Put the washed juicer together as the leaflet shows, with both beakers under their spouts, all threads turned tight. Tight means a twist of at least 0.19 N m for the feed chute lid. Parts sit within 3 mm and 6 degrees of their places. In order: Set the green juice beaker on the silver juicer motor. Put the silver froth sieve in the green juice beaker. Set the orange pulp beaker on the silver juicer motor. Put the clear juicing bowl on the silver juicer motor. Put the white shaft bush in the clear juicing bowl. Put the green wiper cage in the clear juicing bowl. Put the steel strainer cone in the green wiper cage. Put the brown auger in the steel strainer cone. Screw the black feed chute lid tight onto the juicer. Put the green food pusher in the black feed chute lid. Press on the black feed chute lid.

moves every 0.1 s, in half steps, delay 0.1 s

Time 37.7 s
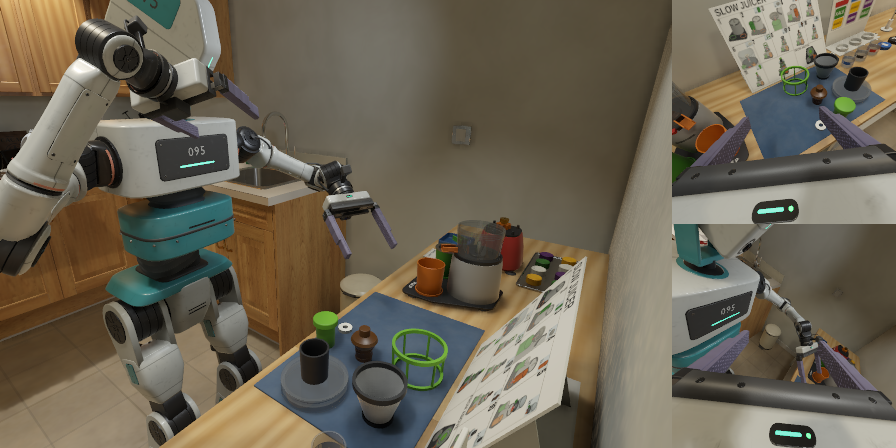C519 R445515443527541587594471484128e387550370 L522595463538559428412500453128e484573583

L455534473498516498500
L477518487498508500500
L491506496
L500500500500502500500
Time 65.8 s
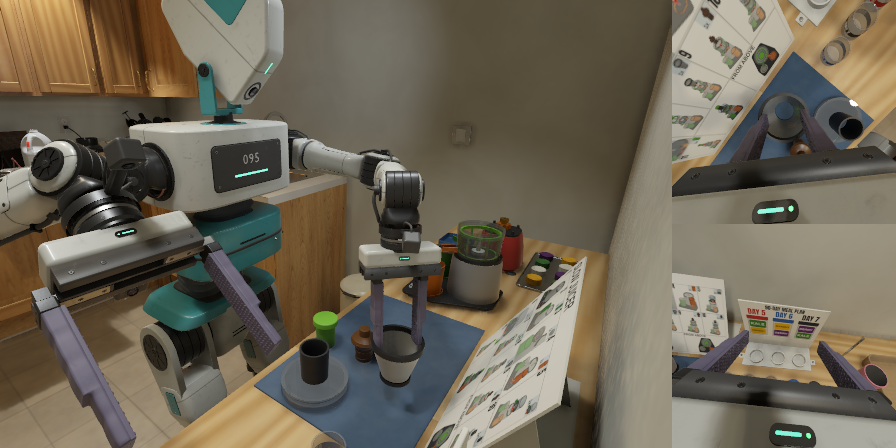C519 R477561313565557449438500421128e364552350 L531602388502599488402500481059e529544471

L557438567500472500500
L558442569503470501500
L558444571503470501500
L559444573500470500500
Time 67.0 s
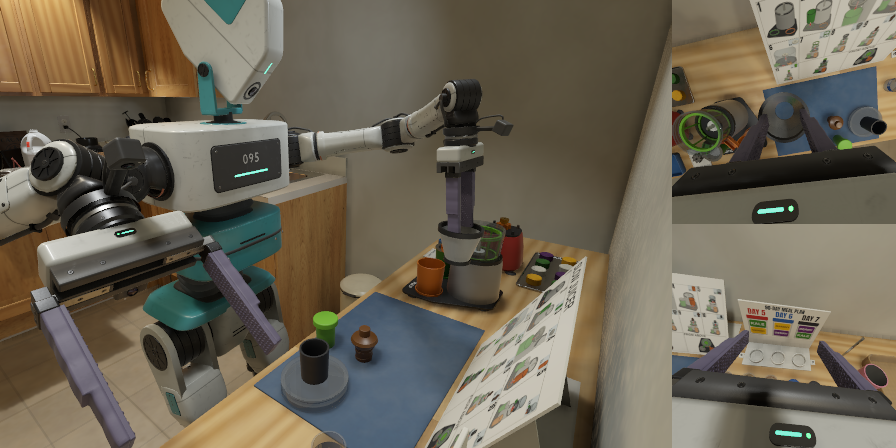C519 R477561313565557449438500421128e364552350 L570568437509599492439499421059e543526510

L559472585502466499500e497486547
L558478588502466499500
L558484590500468500500
L559490592500472500500
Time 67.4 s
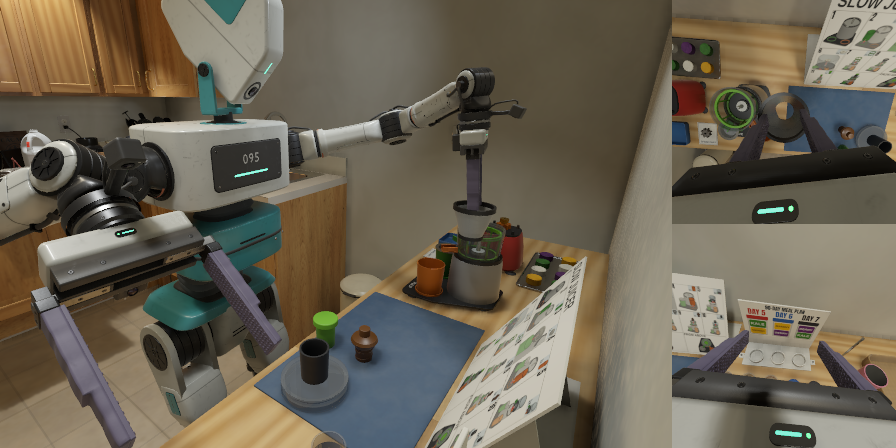C519 R477561313565557449438500421128e364552350 L583562456511599495462499407059e543522521

L557498592502478499500
L553508592
L544528578
L528558550
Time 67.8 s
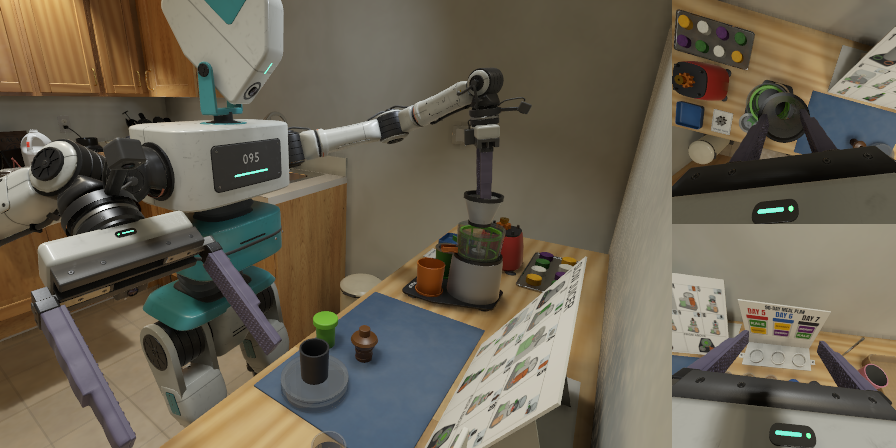C519 R477561313565557449438500421128e364552350 L595561476511599497477500403059e542523531

L512572523
L502564506
L500542500
L499518498
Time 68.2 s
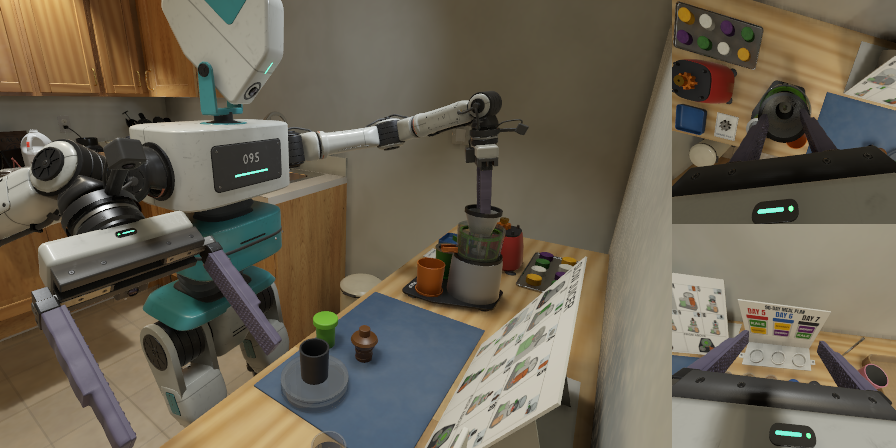C519 R477561313565557449438500421128e364552350 L599574483512599497477500403059e541529537

L500504500
hold
hold
hold
L499510498
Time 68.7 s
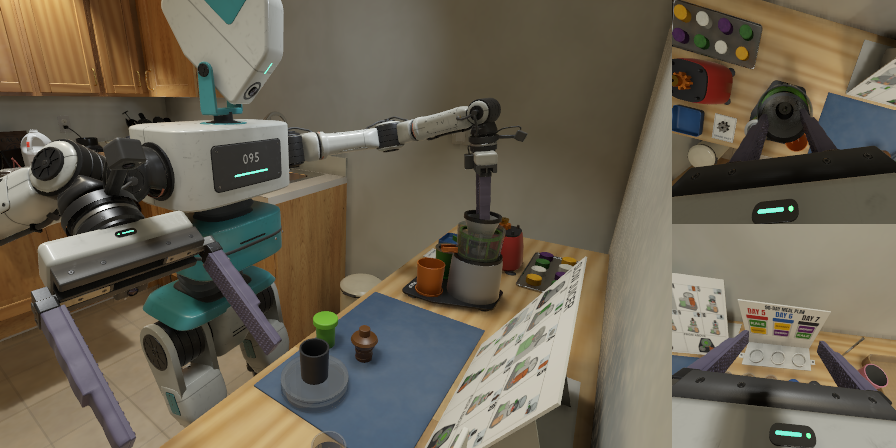C519 R477561313565557449438500421128e364552350 L599577483512599497477500403059e541530538

L501522497
L502532499
L500536500
L500530500
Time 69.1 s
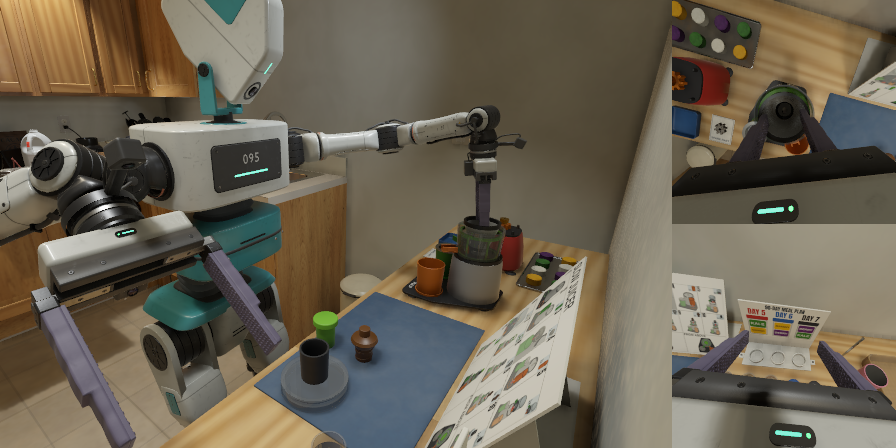C519 R477561313565557449438500421128e364552350 L599582483512599497477500403059e541532538

L500522500
L500512500
hold
L500500500
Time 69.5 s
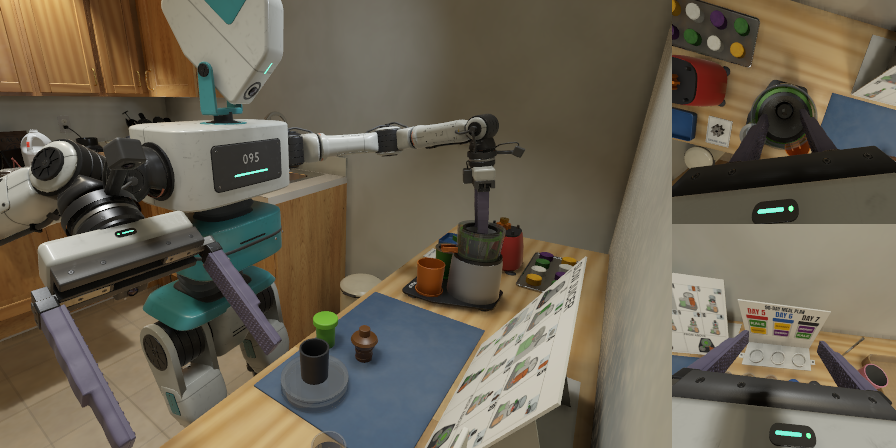C519 R477561313565557449438500421128e364552350 L599586483512599497477500403059e541534539

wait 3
L500500500500500500490
L500500500500500500490
L500500500500500500490
hold
L500500500500500500490
L500500500500500500493
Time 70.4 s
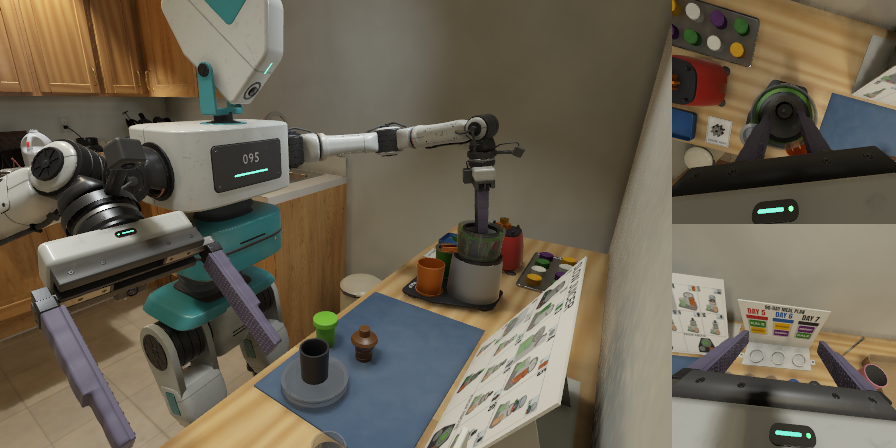C519 R477561313565557449438500421128e364552350 L599586483512599497477500403049e541534539

hold
hold
L500490500
L500472500
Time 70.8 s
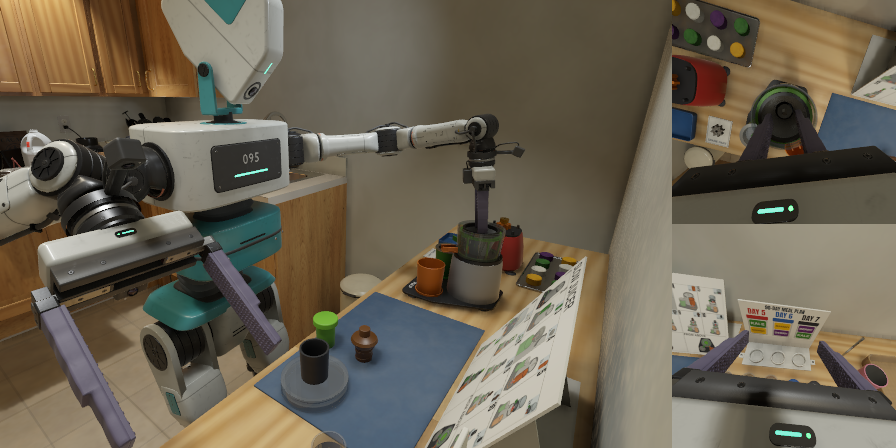C519 R477561313565557449438500421128e364552350 L599586483512599497477500403042e541534539

L491462492497504497500
L476464481492512494500
L457472466488520489500
L438480449485526486500
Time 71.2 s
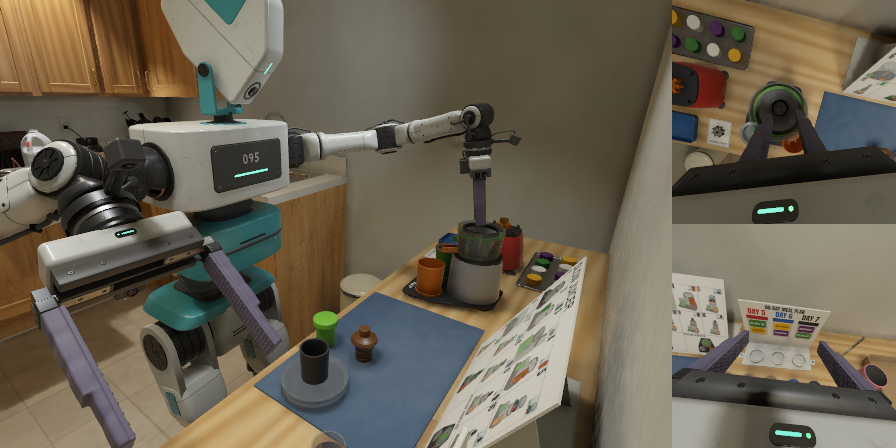C519 R477561313565557449438500421128e364552350 L596579480515599492471497404042e541532541

L422490440485528486500e484500539
L417496436483530487500e486506534
L414502434483530487500e489510525
L413508432483530487500e491512522
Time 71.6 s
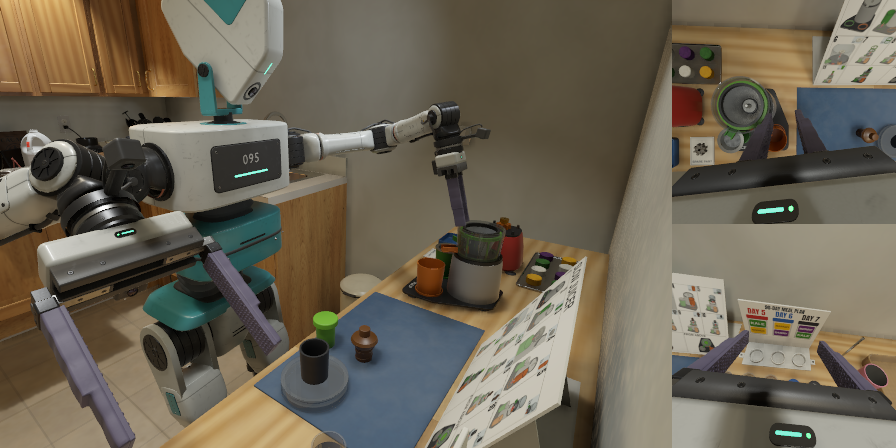C519 R477561313565557449438500421128e364552350 L579576467523595477451490414042e537533549

L413514432483530487500e494512513
L415516432482530485500e494512515
L414522434482532485500
L417528436483532487500
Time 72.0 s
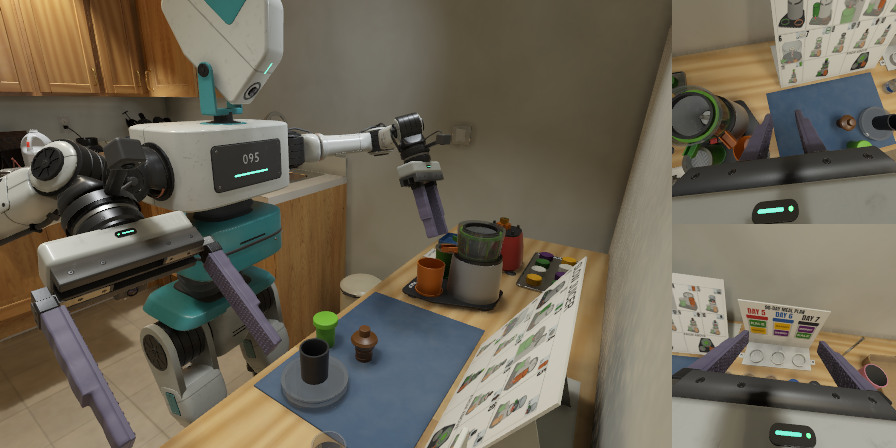C519 R477561313565557449438500421128e364552350 L560580452526587459431488428042e536536553

L419532437483530487500
L419538437483530487500
L422542438482530485500
L425546441482530485500
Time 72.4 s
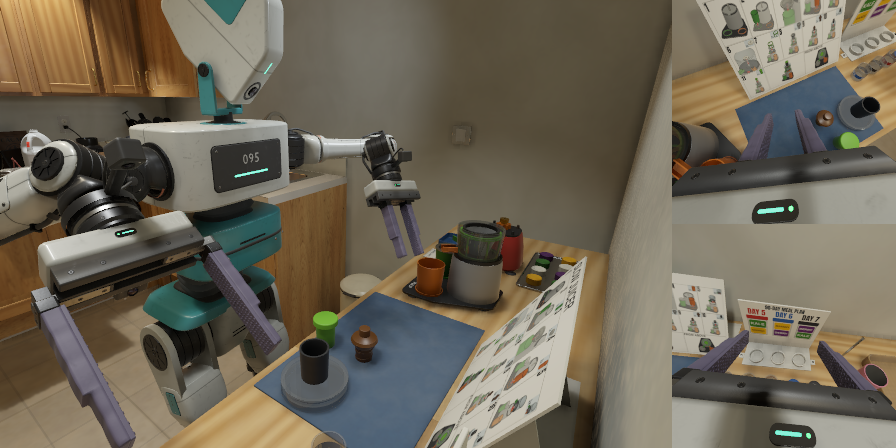C519 R477561313565557449438500421128e364552350 L542587438524579443415488448042e537541551

L428550444482530485500e506538479
L431556447482530485500e504542480
L434558451482530485500
L440558455485530486500
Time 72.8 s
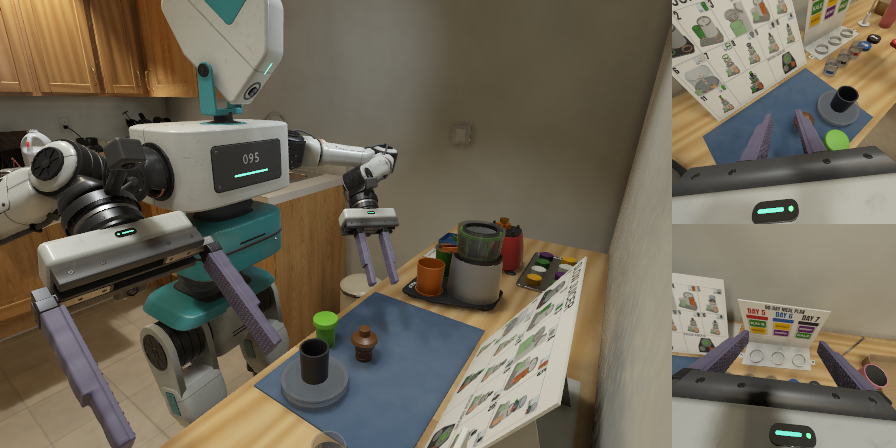C519 R477561313565557449438500421128e364552350 L526599426518568429405494470042e538549546

L454550463487526487500
L471538476488520489500
L483522487492512494500
hold
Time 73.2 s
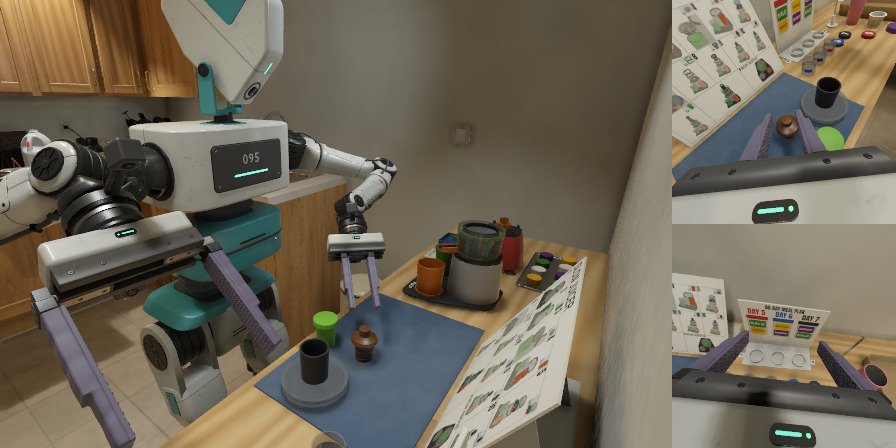C519 R477561313565557449438500421128e364552350 L517609419510559420401500487042e537560543

hold
L502500499500500500500
hold
L501506496500500500508
L502518489
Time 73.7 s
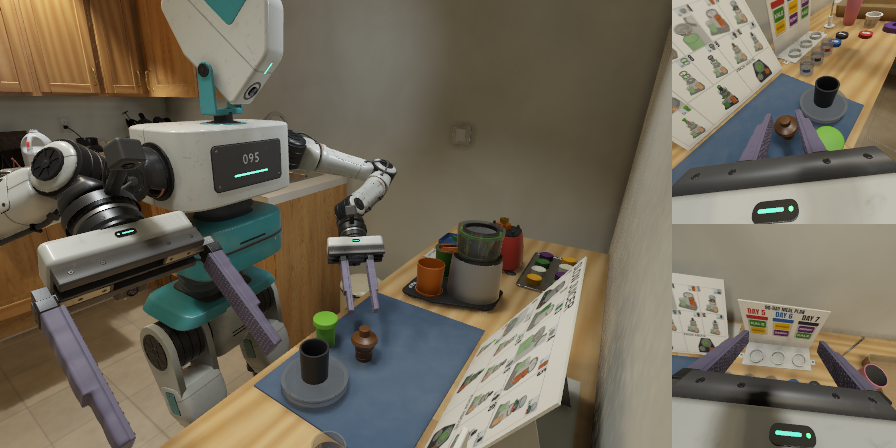C519 R477561313565557449438500421128e364552350 L517609419510559420401500488042e536561543

L504526482
L504528480
L504528480e503512478
L504526480
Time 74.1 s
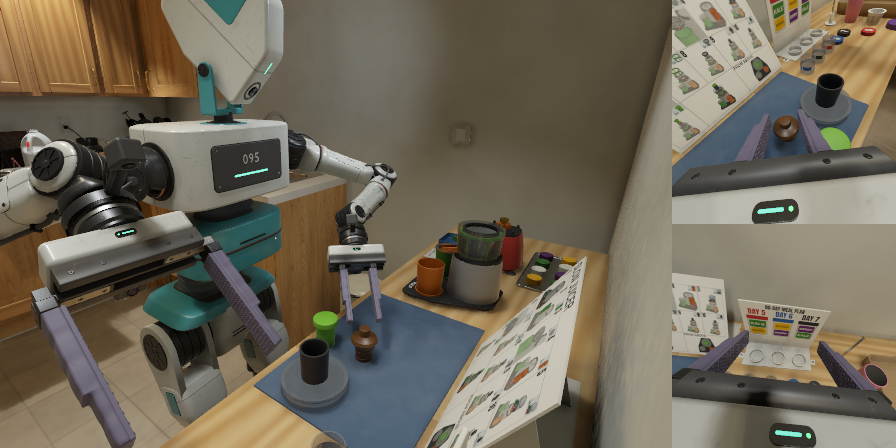C519 R477561313565557449438500421128e364552350 L517614415510559420401500488050e536565540

L503518484
hold
hold
hold
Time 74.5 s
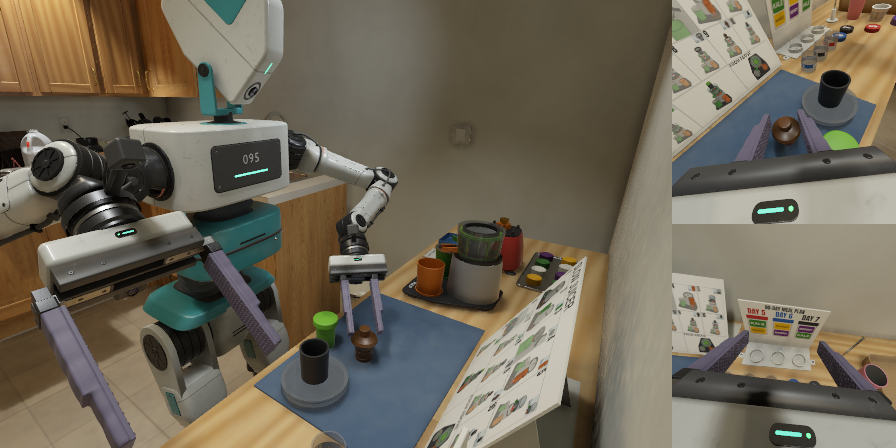C519 R477561313565557449438500421128e364552350 L518618412510559420401500488050e537567536

hold
hold
L503502501
hold
hold
hold
L500500500500500500467
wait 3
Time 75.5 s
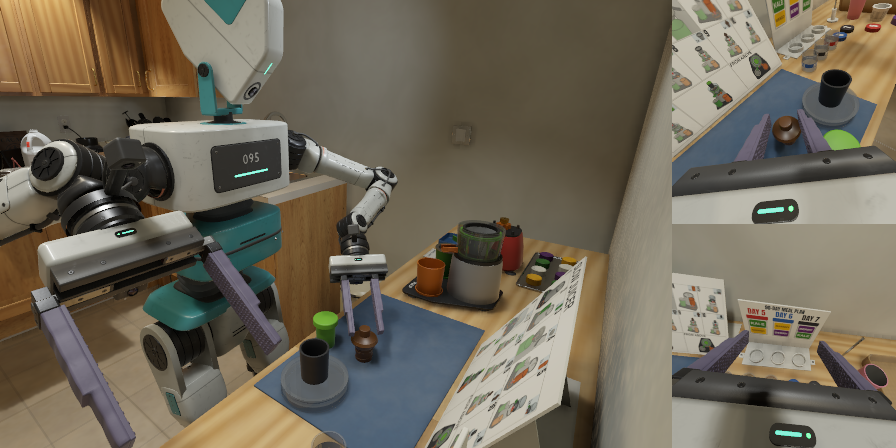C519 R477561313565557449438500421128e364552350 L518618412510559420401500488050e537566537

hold
hold
hold
hold
L501492502
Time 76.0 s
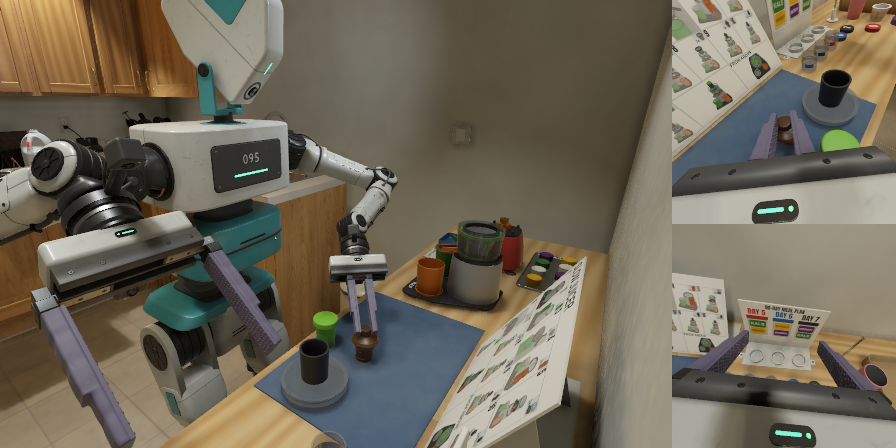C519 R477561313565557449438500421128e364552350 L518618412510559420401500488023e537566537

L504476505500498500500
L517454511500490500500
L533434522500478500500
L548424534500470500500
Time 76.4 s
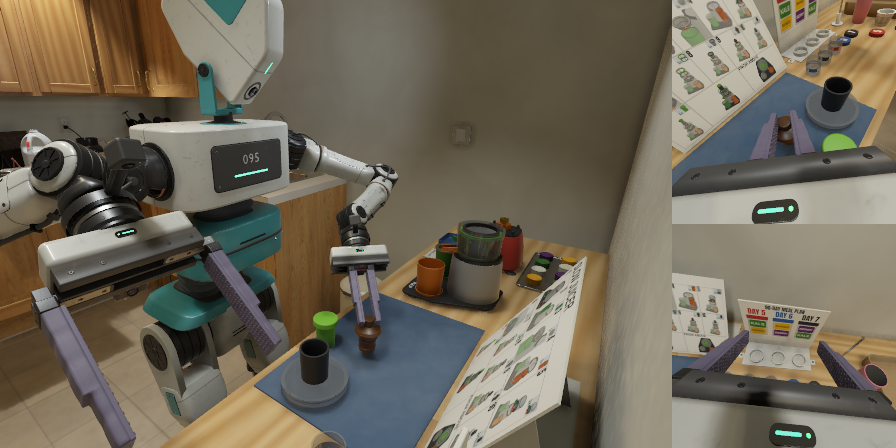C519 R477561313565557449438500421128e364552350 L521611414514559420402500482023e537564538

L557420542500468500500e505460526
L562422546500468500500e503456527
L565424547499468498500e501458527
L566428551499466498500e498464526
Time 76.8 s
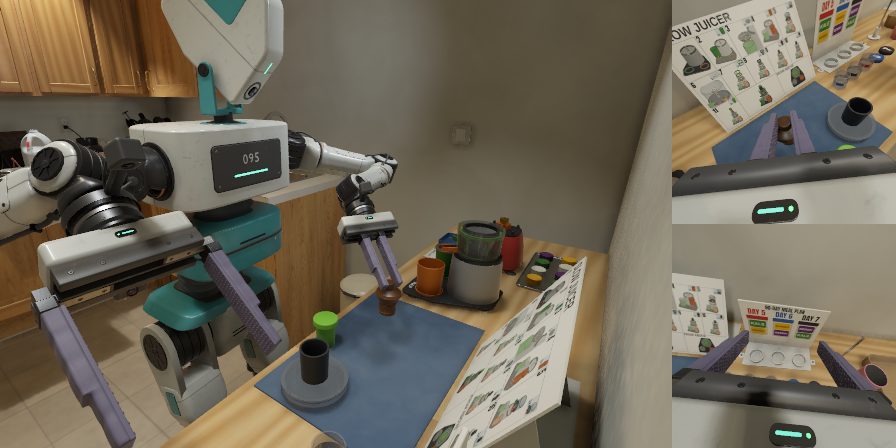C519 R477561313565557449438500421128e364552350 L533594424533559426409500460023e538556544

L569430554500466500500e496464525
L570434556500466500500e495462523
L573438558500466500500
L576442561500464500500
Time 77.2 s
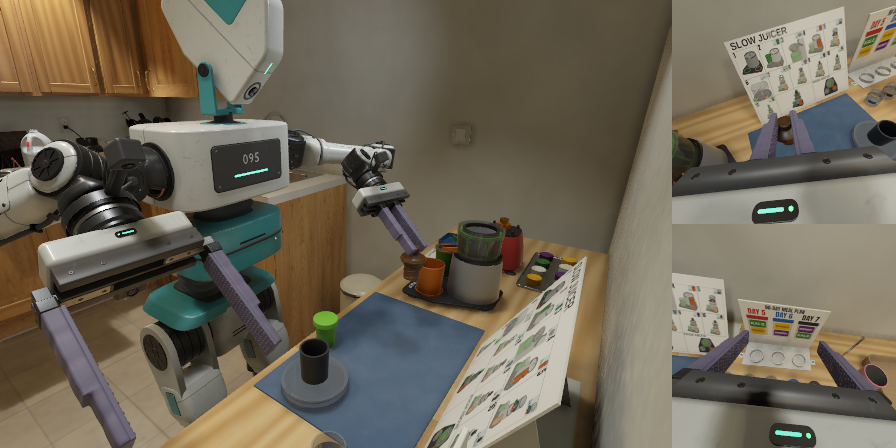C519 R477561313565557449438500421128e364552350 L548579436550559437422500438023e537548550

L576446563500464500500
L577452564499464498500
L578456568499464498500
L579460570500466500500e489478518
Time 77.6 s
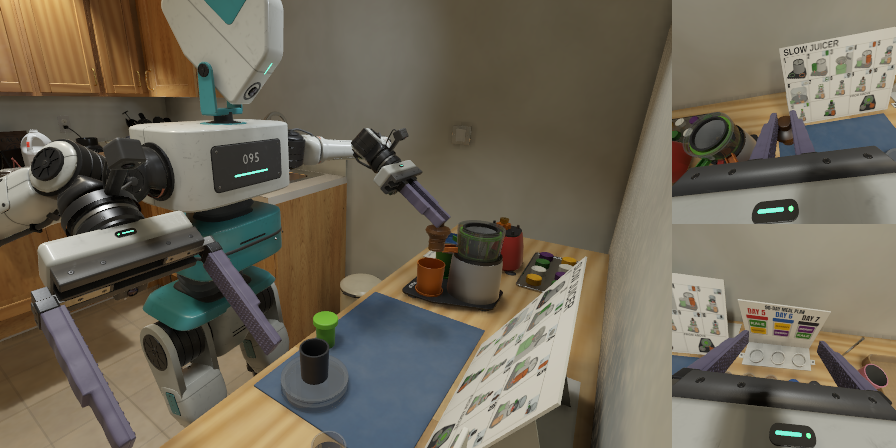C519 R477561313565557449438500421128e364552350 L565568450566559452441500419023e535543554

L582466571500466500500
L582476571500466500500
L582484573501466497500
L582490573501470497500
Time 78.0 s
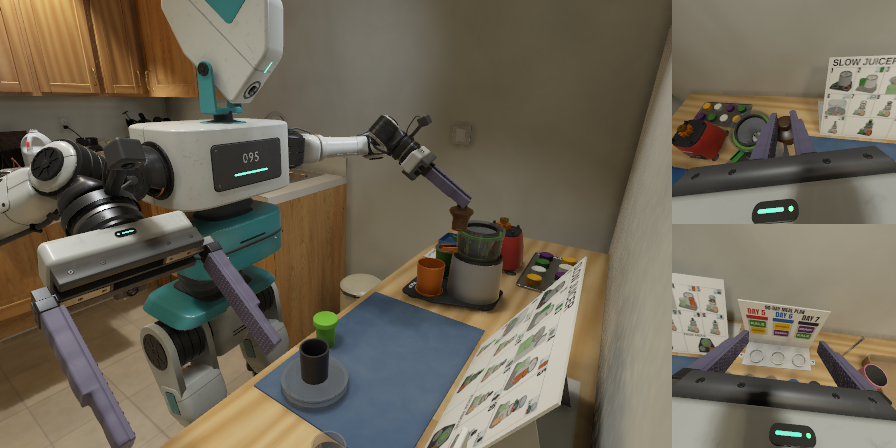C519 R477561313565557449438500421128e364552350 L583561466575559470464499407023e533540558

L580500574500474500500
L571518565500482500500
L552542546
L528556526499498498500
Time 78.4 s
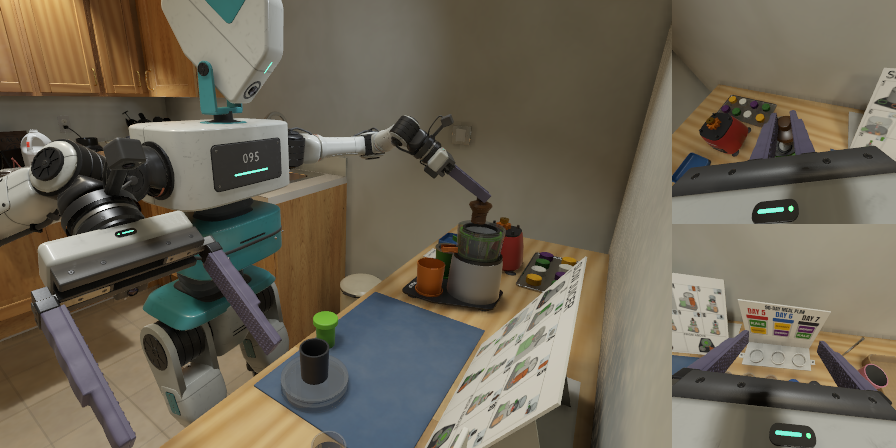C519 R477561313565557449438500421128e364552350 L599563481579559484480500402023e530540562

L510552511
L500536500
L499516498
hold
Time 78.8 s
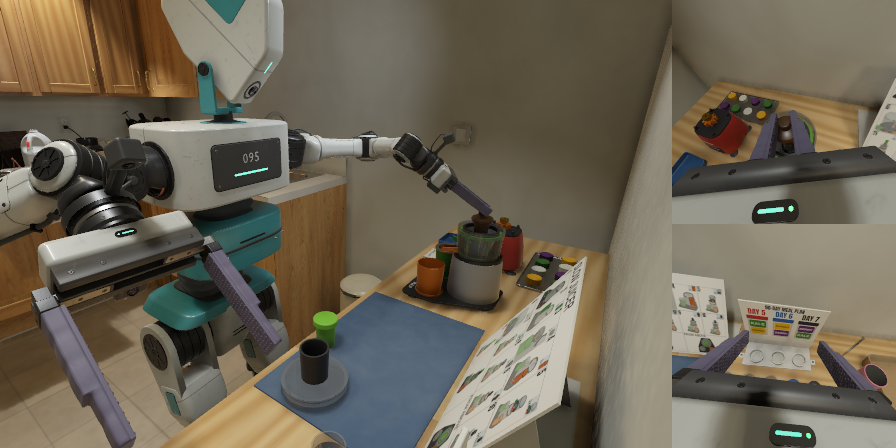C519 R477561313565557449438500421128e364552350 L602573483580558484480500402023e527542566

hold
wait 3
L500504500
L499510498502500499500
L499512498
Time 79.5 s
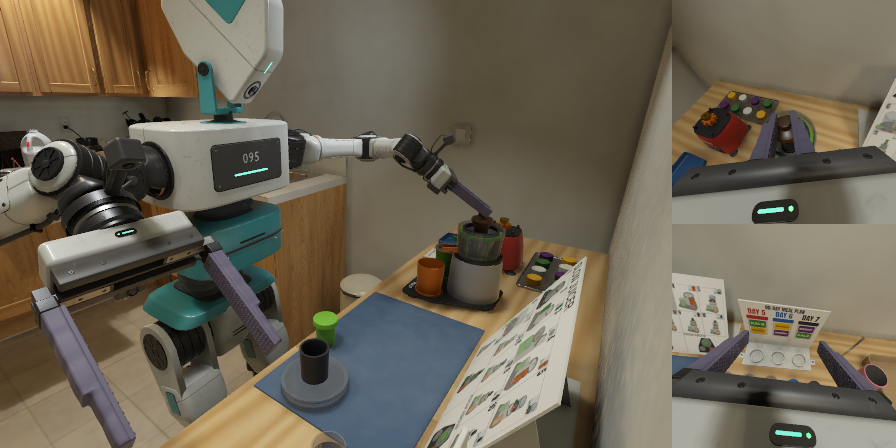C519 R477561313565557449438500421128e364552350 L602574483579558483480500402023e528543566

L499510498
L500510500501500502500
L500512500
L500512500
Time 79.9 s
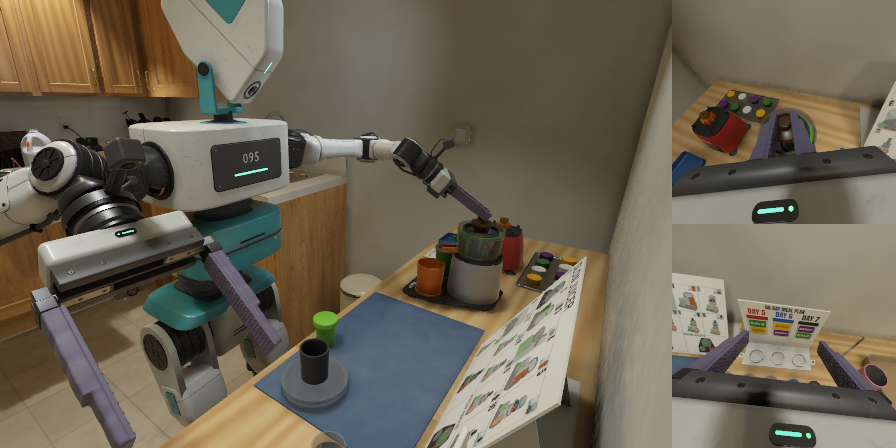C519 R477561313565557449438500421128e364552350 L602576483579559484480501402023e528543565

L499512498
L500510500
L500510500
L499512498
